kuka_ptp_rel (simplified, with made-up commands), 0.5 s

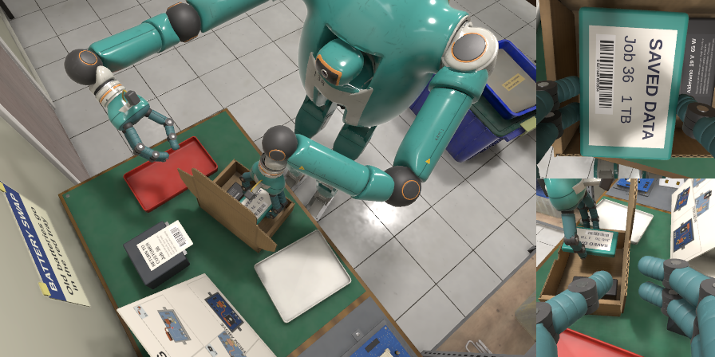R joints 66 44 -17 58 110 -92 12, 588 -176 243, 0 88 -47, 99 7 13, 20, tips 0 -19 146, 12 18 147, -12 18 147. L joints 69 23 -44 92 49 -106 151, 504 30 95, 20 -1 -98, -4 -100 0, 70, tips 0 46 146, 12 -41 147, -12 -41 147. Torso joints 473. Base. Camera 782 206 911, -38 -22 -90, -61 79 6

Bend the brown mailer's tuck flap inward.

R: PTP_REL {A1 0.08, A2 -0.74, A3 -0.27, A4 0.87, A5 -0.43, A6 0.90, A7 0.91}
R: GRIP(20.5)
L: PTP_REL {A1 -0.06, A2 -1.18, A3 -0.65, A4 -2.45, A5 -1.28, A6 1.20, A7 0.43}
L: GRIP(55.8)
